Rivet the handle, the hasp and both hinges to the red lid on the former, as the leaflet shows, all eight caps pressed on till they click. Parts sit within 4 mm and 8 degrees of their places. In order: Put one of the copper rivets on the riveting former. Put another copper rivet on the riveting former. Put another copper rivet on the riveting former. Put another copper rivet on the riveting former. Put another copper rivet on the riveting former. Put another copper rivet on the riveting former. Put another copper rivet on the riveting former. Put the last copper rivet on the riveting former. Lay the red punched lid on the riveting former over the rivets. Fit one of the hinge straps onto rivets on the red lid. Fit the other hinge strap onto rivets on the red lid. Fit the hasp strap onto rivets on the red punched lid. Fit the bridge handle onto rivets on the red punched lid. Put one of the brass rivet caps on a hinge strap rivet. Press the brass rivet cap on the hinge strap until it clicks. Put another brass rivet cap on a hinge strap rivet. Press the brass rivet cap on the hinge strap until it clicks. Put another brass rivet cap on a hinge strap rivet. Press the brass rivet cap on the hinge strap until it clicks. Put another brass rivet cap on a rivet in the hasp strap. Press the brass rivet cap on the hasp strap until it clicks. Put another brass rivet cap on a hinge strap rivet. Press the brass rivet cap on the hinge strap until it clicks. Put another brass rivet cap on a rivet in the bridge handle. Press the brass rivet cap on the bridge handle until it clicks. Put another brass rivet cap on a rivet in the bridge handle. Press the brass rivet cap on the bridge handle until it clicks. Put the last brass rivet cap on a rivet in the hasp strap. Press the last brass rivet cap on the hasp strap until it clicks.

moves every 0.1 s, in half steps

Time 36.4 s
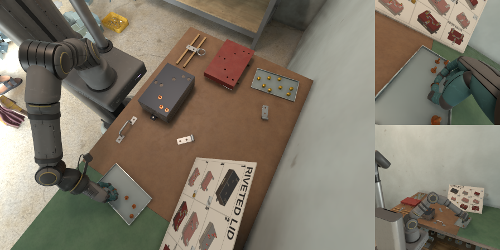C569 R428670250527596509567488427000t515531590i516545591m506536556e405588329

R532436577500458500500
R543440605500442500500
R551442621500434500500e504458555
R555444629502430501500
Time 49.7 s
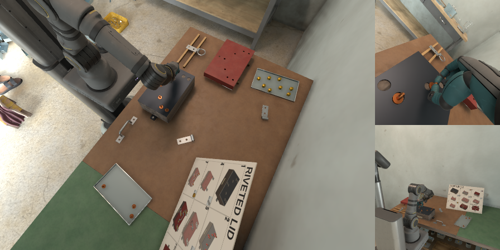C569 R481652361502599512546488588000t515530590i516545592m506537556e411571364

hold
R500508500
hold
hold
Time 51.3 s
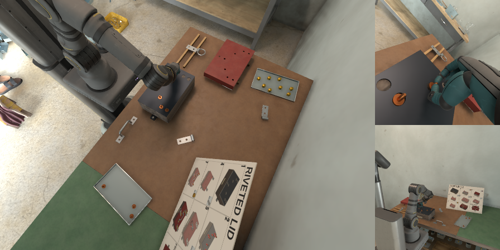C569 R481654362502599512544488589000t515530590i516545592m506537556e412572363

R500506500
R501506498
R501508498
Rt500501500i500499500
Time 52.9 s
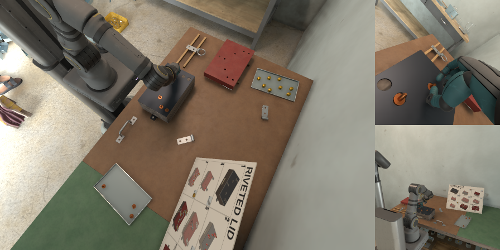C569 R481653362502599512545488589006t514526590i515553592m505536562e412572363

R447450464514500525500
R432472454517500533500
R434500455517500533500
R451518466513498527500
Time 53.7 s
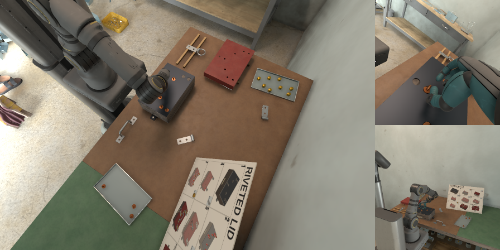C569 R469651354482596522546488588007t514526590i515553592m505536562e412573360

hold
R498510499500502500500
R496518500
R493526502
R493526502
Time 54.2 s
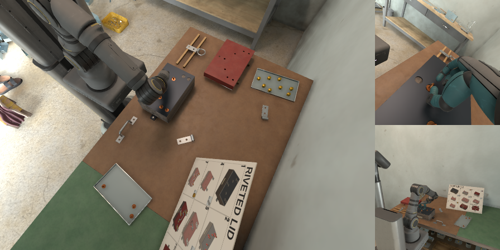C569 R468654355483596522547488588007t514526590i515553592m505536562e413573360

hold
hold
hold
Rt500502500i500497500
Rt500504500i500495500
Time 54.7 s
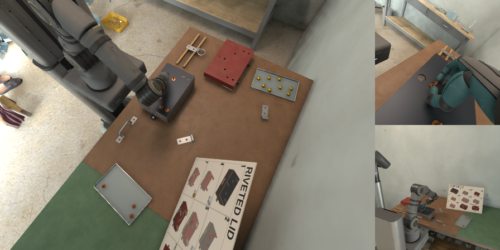C569 R468656355483596522547488587006t514526590i515553592m505536562e413573359

Ri500495500
Rt500503501
Rt500502501i500498500
Rt500503500
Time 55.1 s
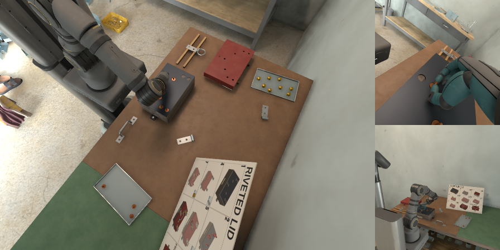C569 R468656355483596522547488588000t514530591i515548592m505536562e413573359

Rt501501499i501497499
Rt501506496i502492496m500500498
Rt501509494i502488493m500500497
R502500501t501506497i501493497
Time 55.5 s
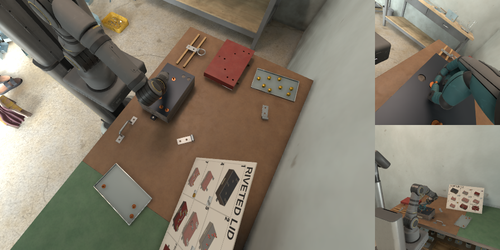C569 R468656355483596522547488588000t515531590i517545591m505536560e413573359

R504500501t501505498i500495498
Rt500502499i499499499m500500501
Rt500499500i500501500
R500500500i500502500
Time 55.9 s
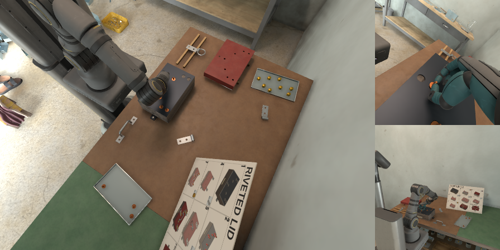C569 R468656355483596522547488588000t515531590i516546591m505536560e413573359

Rt500498500i500502500m500500501
Rt500497500i500503500
Rt500496500i500503500
Rt500498500i499504500
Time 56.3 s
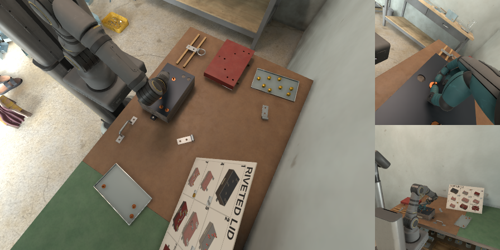C569 R468656355483596522547488588003t514528590i516549591m505536561e413573359

Ri499504500m500500501
hold
Rt500499500i499501500m500500501
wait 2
R499500497
R497500497t500503500i500497500
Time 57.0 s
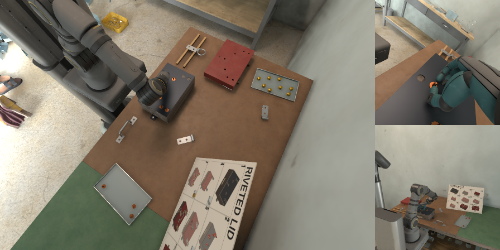C569 R468656355483596522547488588006t514526590i515553591m505536562e413573359

Rt500505500i500495500
hold
Rt500503500i500497500
Rt500498500i500499500
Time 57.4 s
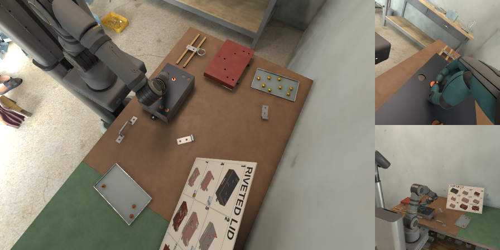C569 R468656355483596522547488588000t514530590i515548592m505536562e413573359

Rt501503498i501494497
Rt502511494i503488493m500500498
Rt503517490i504484489m500500497
Rt501512494i502489494
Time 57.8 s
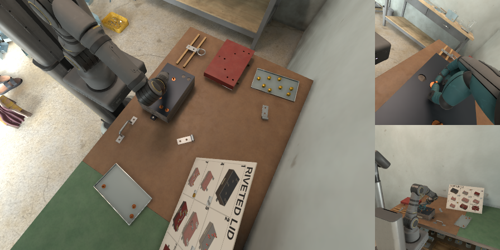C569 R468656355483596522547488588000t515531589i516546591m505536560e413573359

R499498497t501511494m500500497
Rt501509495i502491495
R498498495t501507496i501493496m500500497
R498500495t501505498i501495498
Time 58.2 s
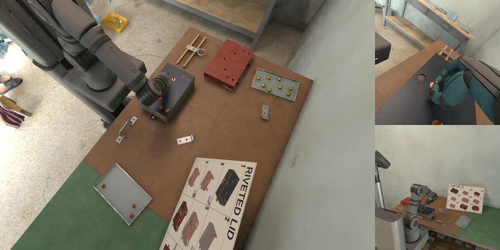C569 R468656355483596522547488588000t515531590i516545591m505536557e413573359

R498500495t500502499i500498499m500500501
Rt500499500i500501500
Rt500498500
Rt500497500i500502500
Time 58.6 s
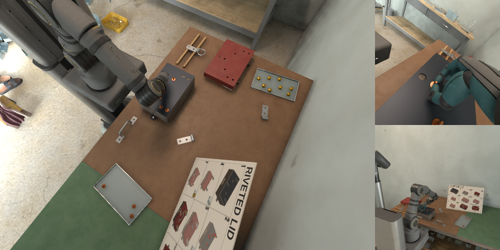C569 R467656354483596522547488588000t514530590i516547592m505536558e413573359

Rt500497500i500502500
Rt500496500i500504500
Rt500498500
Ri499503500m500500502
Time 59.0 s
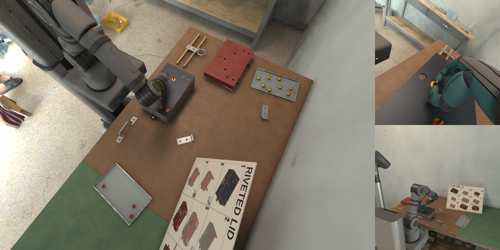C569 R467656354483596522547488587003t514527590i516550592m505536558e413573359

Ri499502500m500500503
Rm500500504
Rm500500502
Rt500499501m500501502
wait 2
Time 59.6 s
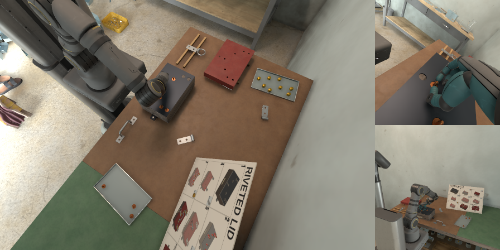C569 R467656354483596522547488588006t514526591i515553592m505537562e413573359

R499476491500502500500
R496452477500508500500
R487440439499522497500
R479444401497538497500
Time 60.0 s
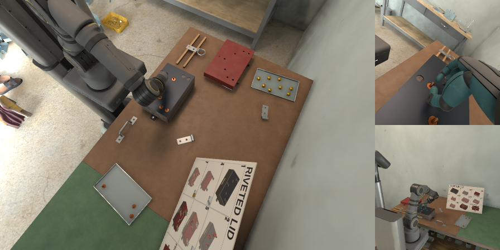C569 R467652353483596522549488587007t514526591i515553592m505537562e411572360

R472452369495550496500
R468456352493556495500
R466460345493558495500
R465464342493560495500
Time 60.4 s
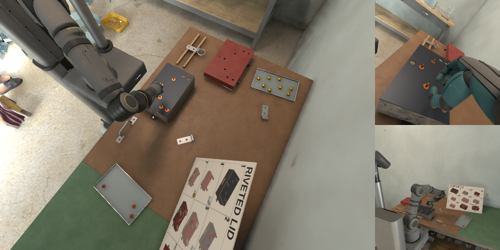C569 R464645335491597523568489573007t514526591i515553592m505537562e408572358

R463472342493560495500
R463480342493562495500
R464490340491562494500
R466500340491562494500
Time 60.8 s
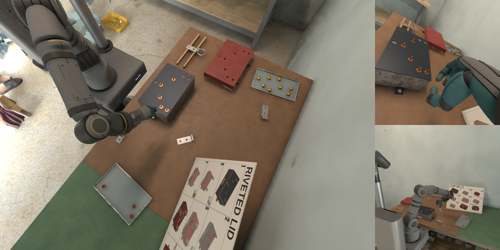C569 R459640308502598521588489545007t514526591i515553592m505537562e407574352

R466514340491560496500e511528444
R467526343490560498500e515534441
R468538346490560498500
R469548348489560500500
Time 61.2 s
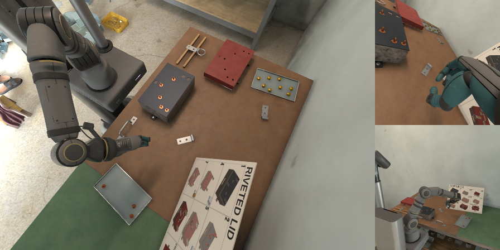C569 R455643284509598515598489517007t514526591i515553592m505537562e409579343

R469558350491558501500
R470566353491556501500
R471570355491556501500
R473574356489556500500
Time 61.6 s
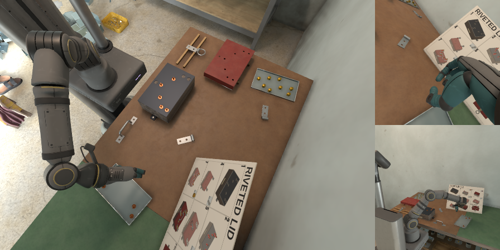C569 R451652262512599509599489488007t514526591i515553592m505537562e411587333

R474574359489556500500
R475574366489554500500
R479570391491544501500
R485566419494532500500
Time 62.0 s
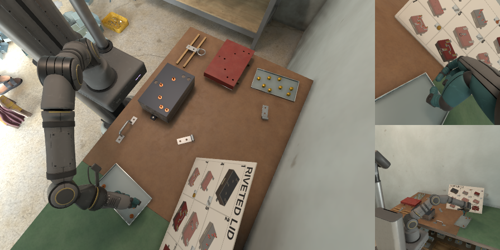C569 R447661244513599502593489465007t514526591i515553592m505537562e411597323

R492548454
hold
R501512492498504499500
hold
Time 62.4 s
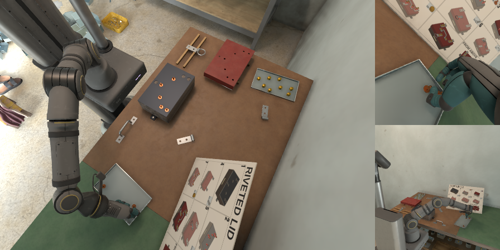C569 R446668236513599499589488456007t514526591i515553592m505537562e410602320

hold
hold
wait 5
R501508503499500502500
R501516503
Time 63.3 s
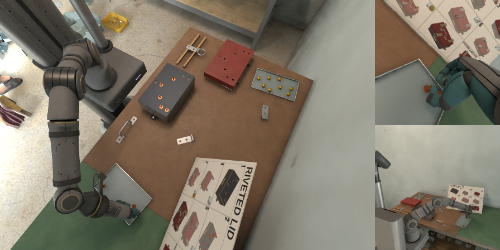C569 R446669236513599498589487455007t514526591i515553592m505537562e411602320

R501522503
R501524503t500503500i500497500
Rt500505500i500495500
R500512500i500495500
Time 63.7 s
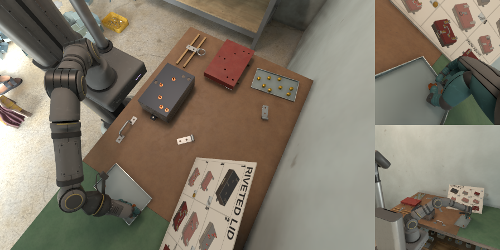C569 R446672236512599498589488456003t514528591i515550592m505537562e411603320

Rt501503500i501495500
Rt501503500i501495500
Ri501495499
Rt500500498i500498498
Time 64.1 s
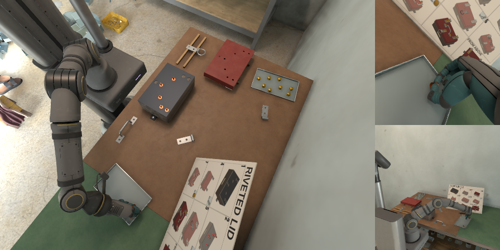C569 R446673236512599498589488456000t515531591i516546593m505537562e411603319

Rt500501498i500498498m500500497
Rt500502498
Rt500504499i500497499
Rm500500497
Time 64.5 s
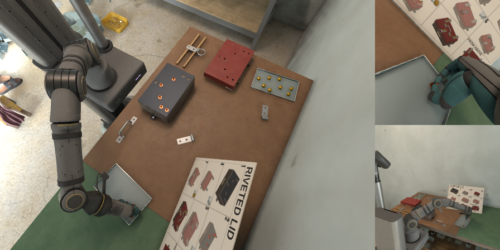C569 R446673236512599498589488456000t515530590i516545591m505537560e411603319

R501494503
R503474508500498500500m500500497
R509454521500492500500
R524444554500478500500
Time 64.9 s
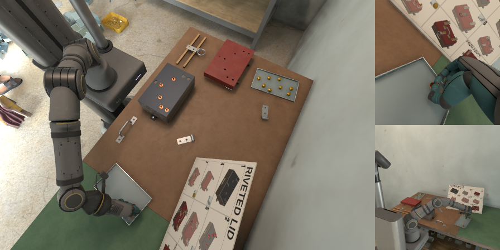C569 R447670237513599498589488456000t514531591i516545592m505537556e411602320

R538446590499464502500e514438546
R552454619500452500500e517432556
R560460637500444500500
R561464645502442501500
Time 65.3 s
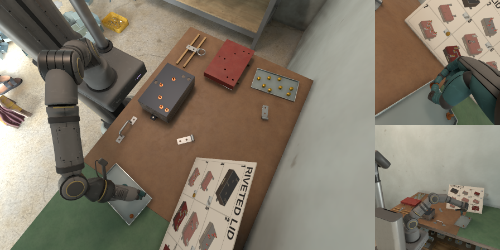C569 R453663251513599499596488475000t514531591i516545592m505537556e413592328

R562464647502440501500
R564466648502440501500
R564466648502438501500
R564468650502438501500
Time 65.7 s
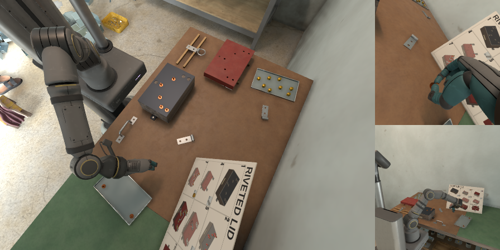C569 R460659271512599503599488501000t514531591i516545592m505537556e413584337

R564470650502438501500
R564474650502440501500
R564476650502440501500
R564480650502440501500
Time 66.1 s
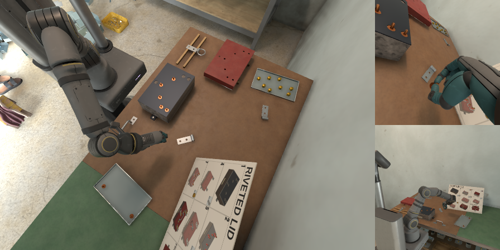C569 R469654293510599506594488531000t514531591i516545592m505537556e413578345

R564482650500438500500
R565484650500438500500
R565486650502438501500
R564488650502440501500
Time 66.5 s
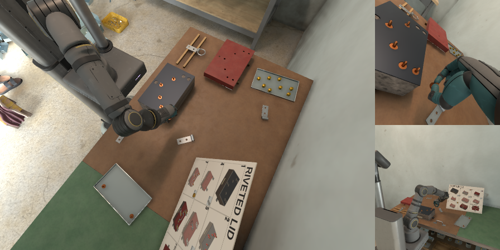C569 R480651318507599509578489562000t514531591i516545592m505537556e414576352

R564490650502440501500
R564492650501440498500
R564494650501440498500
R564494648501440498500e544512524
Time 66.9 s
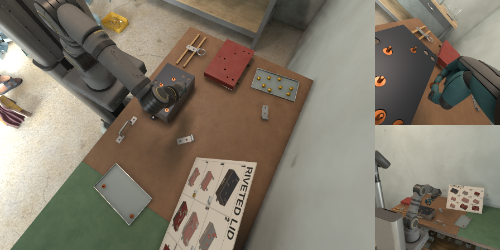C569 R489650341504599511555488583000t514531591i516545592m505537556e418576355

R561496640502444501500
R548512613502454501500
R534526582502468501500
R518530546500480500500
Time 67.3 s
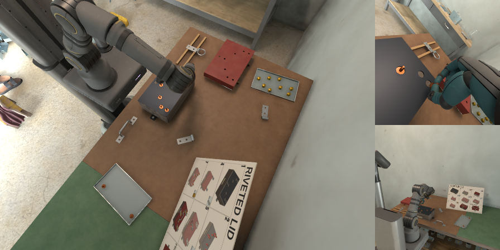C569 R496651359501599512532488594000t514531591i516545592m505537556e425579358

R508524523
hold
hold
R501502498
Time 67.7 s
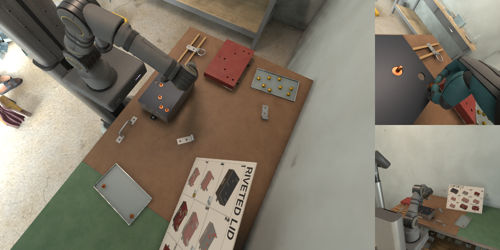C569 R497654362500599512528488595000t514531591i516545592m505537556e427580358

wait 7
R499500497
hold
hold
R494500498
R493500497
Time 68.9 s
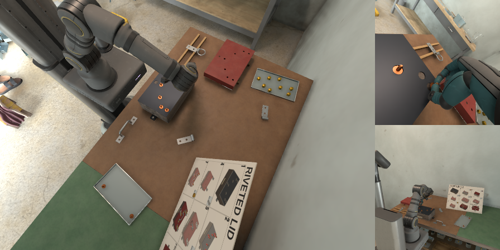C569 R497654362500599512528488595000t514531591i516545592m505537556e427580358

R493502497
R496504499
R498506499
R500506500t501502499
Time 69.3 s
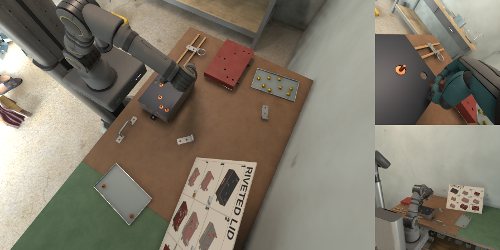C569 R497655362500599512528488595000t514531591i516545592m505537556e427580358

R500506500t500501500i500499500
Rt500499500i500501500
Rt500499500
R499502497t500498500i500502500
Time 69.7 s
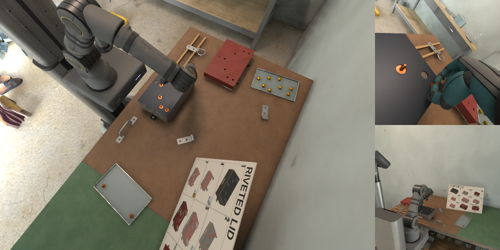C569 R497656362500599512528488595000t514530591i515547592m505537556e427580358

Rt500497500i500503500
Rt500495500i499506500m500500501
Rt500497500m500500503
Rm500500505
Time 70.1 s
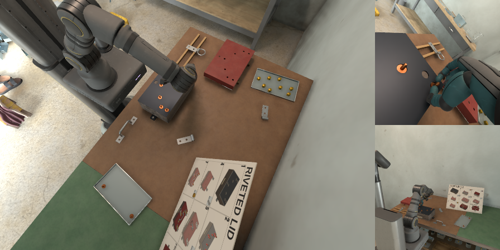C569 R497656362500599512528488595006t514526591i515552592m505537557e427580358

hold
Rm500500502
Ri500500499m500500502
R503498499
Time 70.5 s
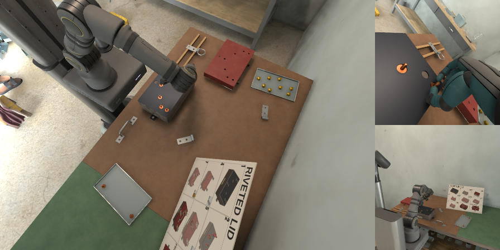C569 R497656362500599512528488595007t514526591i515553592m505537561e427580358

R505498498t500502500i500498500
Rt500505500i500495500
hold
R503500499i500496500
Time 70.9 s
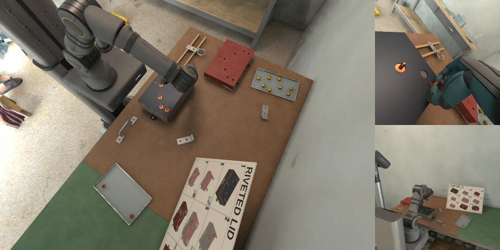C569 R497656362500599512528488595002t514528591i515550592m505537562e427580358

Rt500502500i500497500
Rt500499499i500499499
Rt501506496i501493496m500500499
Rt502512493i503487492m500500497
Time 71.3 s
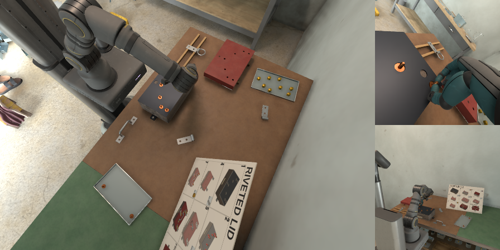C569 R498656362500599512528488595000t514530590i515548591m505537562e428580358

Rt502514492i503487492
Rt502510495i502491495m500500497
R500498500t501509496i501492496m500500497
R501498503t501507497i501493497
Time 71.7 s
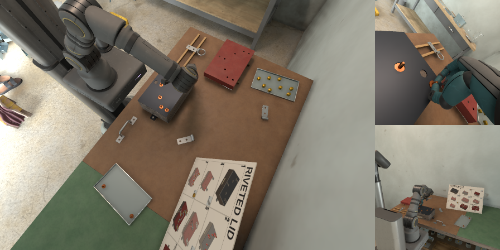C569 R498656362500599512528488595000t515532590i516545591m505537558e428580358

Rt501505497i501495497m500500498
R501500503t500502499i500498499m500500501
Rt500500499i500501500
Rt500499500
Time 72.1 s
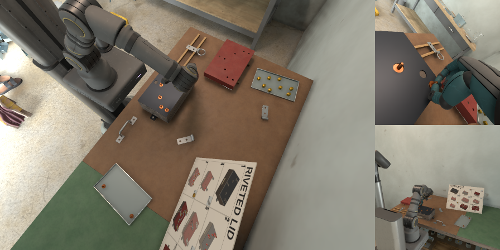C569 R498656362500599512528488595000t515531590i516545591m505537557e428580358

Rt500498500i500502500
Rt500497500i499502500
Rt500496500i499504499
Ri499504500m500500501
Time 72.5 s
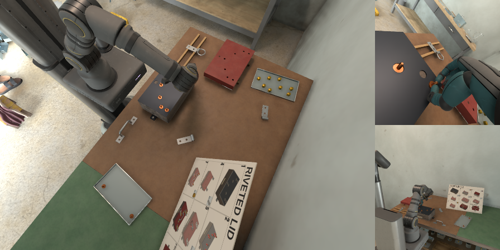C569 R498656362500599512528488595002t514528590i515548591m505537558e428580358

Ri499504500m500500502
hold
Rm500500502
Rm500500502
Ri500500501
hold
Rm500500501
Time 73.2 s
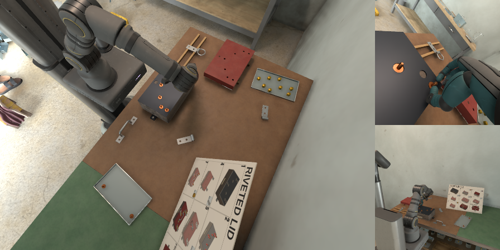C569 R498656362500599512528488595006t514526590i515553592m506536562e428580358

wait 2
R498476495500502500500
R494458487500506500500
R486448464500526500500
R475454443500546500500
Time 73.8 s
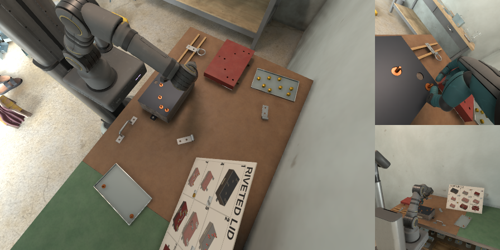C569 R497652361501599512531488594006t514526590i515553592m506536562e426579358

R466464422500564500500
R461472409500574500500
R460476405501578498500
R459480402501578498500
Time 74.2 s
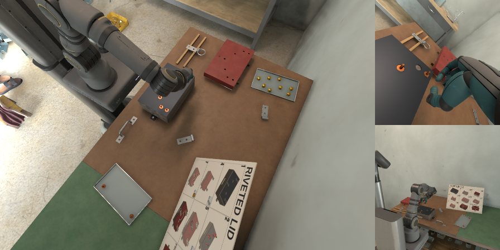C569 R493647349505599511561488578006t514526590i515553592m506536562e416574360

R459480402500578500500
R457480401500578500500
R457480401500578500500
R457480401500578500500
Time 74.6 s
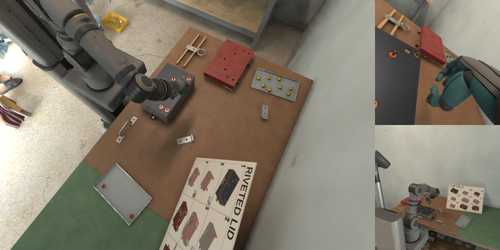C569 R487644334509599508587488548006t514526590i515553592m506536562e408570363

R456480403500578500500
R456482405500578500500
R454484409500578500500
R452488410500578500500
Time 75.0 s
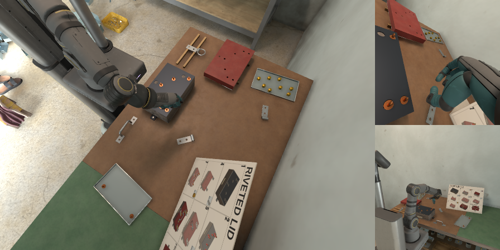C569 R482642322512599505598488515006t514526590i515553592m506536562e401569366

R449490411500578500500
R446492412500578500500
R443494415500578500500
R442496417498578499500
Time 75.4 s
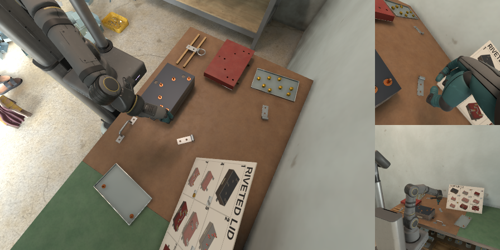C569 R474640308512599501596488475006t514526590i515553592m506536562e397568369

R440500418498580499500
R436502421499578502500
R436506423500578500500
R432508426500578500500
